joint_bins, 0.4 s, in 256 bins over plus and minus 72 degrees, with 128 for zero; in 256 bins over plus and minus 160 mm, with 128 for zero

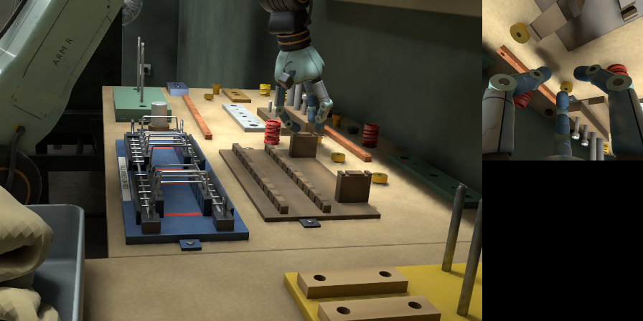R joints -32 12 84 -16 56 -79, 528 256 59, 30 5 -95, -43 90 -8, 33, tips 0 -25 147, 21 12 147, -22 12 147. Torso joints 21. Base. Camera 131 -752 304, 25 92 -30, 97 -24 7

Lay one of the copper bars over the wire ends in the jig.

132 139 114 129 129 73 59 128 128 128 128 128 128 128 128 128 128 128 128 128
